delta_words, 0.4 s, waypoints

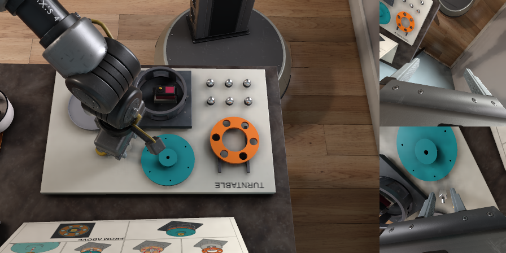R -103 773 267, 0 100 0, -40 0 -92, 36. L 382 461 305, 0 100 0, 92 0 38, 110. Camera 1564, 3 93 37, 100 -3 0

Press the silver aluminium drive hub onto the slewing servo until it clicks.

R right 0 ccw 1 close 36 L down 1
